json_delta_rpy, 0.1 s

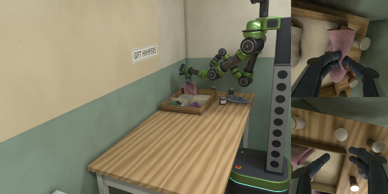R 462 -281 978, 5 1 -100, -96 -28 -5, 42, tips 0 -30 145, 12 29 147, -12 29 147. L 677 -176 913, 0 -39 -92, 0 -92 39, 4, tips 0 15 146, 12 -5 147, -12 -5 147. Base. Camera -62 2010 1500, 48 -83 -29, -87 -48 -8

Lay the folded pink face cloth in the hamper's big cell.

{"right": {"grip": 0.33}, "left": {"position": {"x": 0.0, "y": 4.3, "z": -5.1}, "rotation": {"roll": -0.6, "pitch": 0.1, "yaw": 0.0}, "grip": 0.00}}
